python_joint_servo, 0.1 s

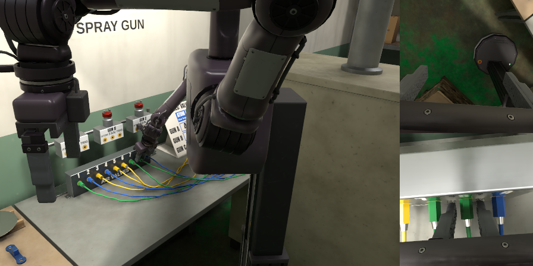R joints -18 80 -32 75 -13 -14 120, 341 -666 67, 35 -35 -87, -70 -71 0, 28. L joints 15 147 2 112 -83 58 110, 331 389 605, 0 0 -100, 0 -100 0, 110. Torso joints 904. Base. Camera 170 815 846, -8 -91 -40, -100 7 3
right.servo_j([-0.316, 1.395, -0.565, 1.313, -0.227, -0.237, 2.086])
right.gripper.move(0.028)
left.servo_j([0.254, 2.557, 0.040, 1.961, -1.457, 1.018, 1.912])
left.gripper.move(0.110)
torso.move(0.904)
base.move(0.000, 0.000, 0.000)

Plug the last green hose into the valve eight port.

right.servo_j([-0.332, 1.410, -0.566, 1.329, -0.218, -0.238, 2.103])
